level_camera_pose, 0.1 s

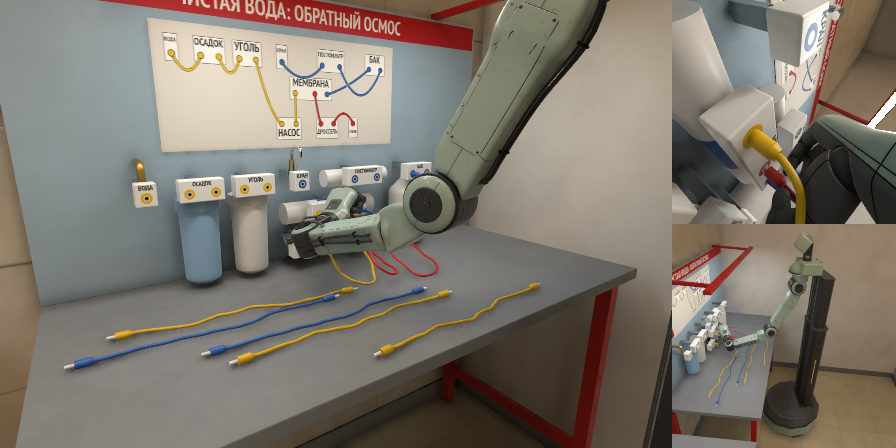R 50 243 1105, 49 43 76, 13 -90 42, 9, tips 23 36 129, 24 76 130, 8 52 90, -13 48 79. Base. Camera 396, 0 24 97, 100 1 0
R512561526549543576513410542009t500500500i500500500m500500500r500500500 B500500500

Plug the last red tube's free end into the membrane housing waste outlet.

R513561526550542576512410542009t500499500i500499500m500500499
